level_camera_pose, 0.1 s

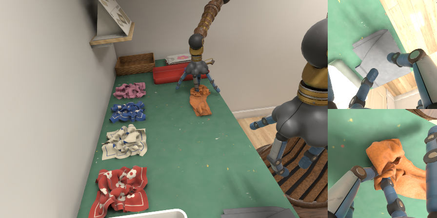R 138 606 1172, -1 100 -2, -33 -2 -94, 0, tips 0 -15 182, 123 0 175, 1 4 181, -124 0 174. L 260 406 357, 0 100 0, 95 0 31, 35, tips 0 27 179, 146 0 157, 0 -27 179, -146 0 158. Base. Camera 644, -5 52 85, 99 10 0
R535651543499600498467498406000t500500500i500500500m500500500r500500500 L565601339500600500595500531035t500500500i500500500m500500500r500500500 B500500500

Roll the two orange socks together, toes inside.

R534650542504599512468513406000t500522487i506500496m500473484r504500502
